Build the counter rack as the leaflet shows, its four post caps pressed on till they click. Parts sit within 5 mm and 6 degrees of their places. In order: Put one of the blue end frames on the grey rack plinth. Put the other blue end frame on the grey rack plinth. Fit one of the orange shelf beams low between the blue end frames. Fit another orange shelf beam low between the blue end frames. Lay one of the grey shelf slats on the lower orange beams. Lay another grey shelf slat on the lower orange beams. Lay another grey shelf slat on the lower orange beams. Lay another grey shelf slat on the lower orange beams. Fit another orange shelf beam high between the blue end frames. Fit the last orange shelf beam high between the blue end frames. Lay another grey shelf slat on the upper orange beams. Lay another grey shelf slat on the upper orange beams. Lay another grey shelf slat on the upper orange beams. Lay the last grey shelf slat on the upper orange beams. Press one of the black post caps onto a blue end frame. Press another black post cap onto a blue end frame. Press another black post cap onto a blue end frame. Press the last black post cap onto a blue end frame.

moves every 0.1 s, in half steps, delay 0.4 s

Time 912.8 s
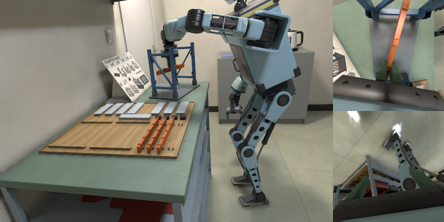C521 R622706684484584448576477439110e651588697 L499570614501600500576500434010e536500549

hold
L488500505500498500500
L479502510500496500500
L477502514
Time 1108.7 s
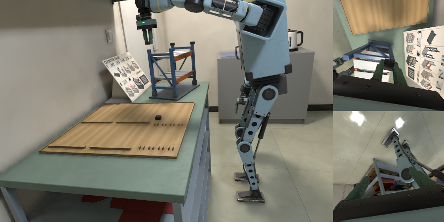C521 R643691693472584453561478424110e674580680 L471522587500600501415500553024e537475548

hold
hold
hold
L499506498
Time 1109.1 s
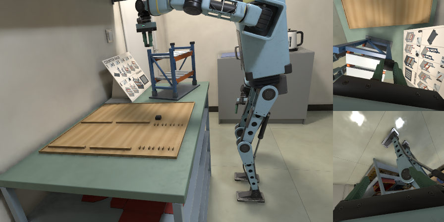C521 R643691693472584453561478424110e674580680 L471526588500600501413500550024e536477548

L500510500498498501500
L500514500
L499514498
L499516498
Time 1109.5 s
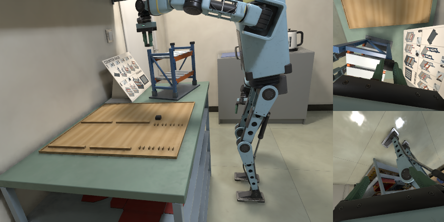C521 R643691693472584453561478424110e674580680 L471527589500600501414500550024e536477548

L500518500
hold
L500504500
hold
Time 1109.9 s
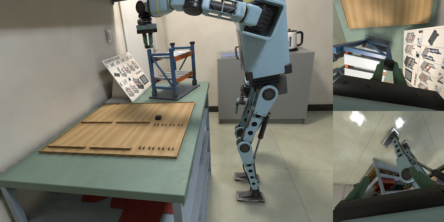C521 R643691693472584453561478424110e674580680 L471530588499600500413499549024e536478547

hold
L500506500
L500512500
L500518500
L500518500
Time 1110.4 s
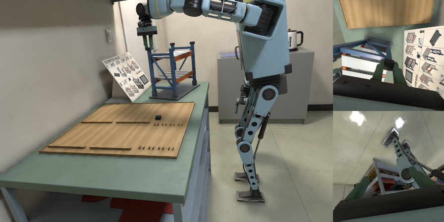C521 R643691693472584453561478424110e674580680 L471532588499600500413499549024e535479547

L500520500
L500516500
L500510500
L500504500
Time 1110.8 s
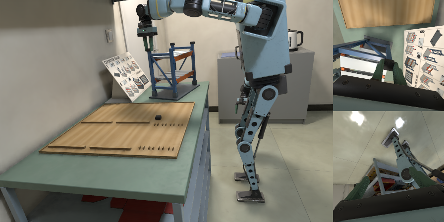C521 R643691693472584453561478424110e674580680 L471533589499600500413499549024e535479547

L500498500
L500494500
hold
hold
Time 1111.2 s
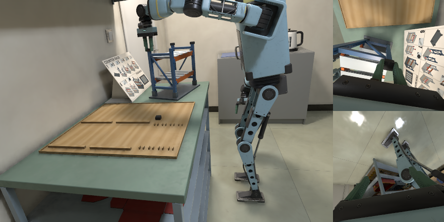C521 R643692693473584453561478424110e674580680 L471533589500600500413500549024e535480547

hold
L500494500
L500494500500500500513
L500496500
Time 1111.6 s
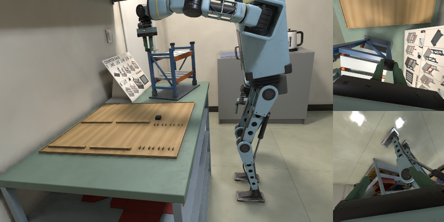C521 R643691693472584453561478424110e674581680 L471533588500600500413500549024e535480547

L501502502
hold
hold
hold
hold
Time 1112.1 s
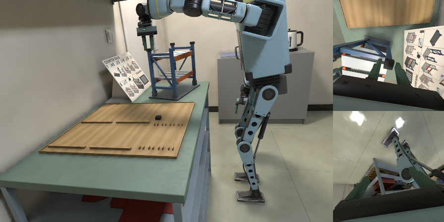C521 R643691693472584453561478424110e674580680 L471532589500600500413500549037e535479547

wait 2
L500476500
L501452494499500498497
L503454472498498501500
L505480444500494500500
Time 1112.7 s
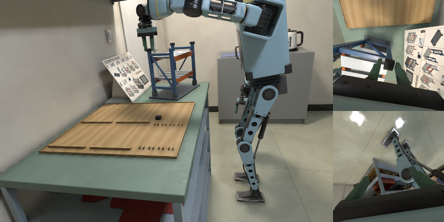C521 R643691693472584453561478424110e674580680 L471533589500600500413500549037e535479547

L507514418500492500500
L508544410499492498500
L508560410499494498500e512512417
L508562413500492500500e514516423
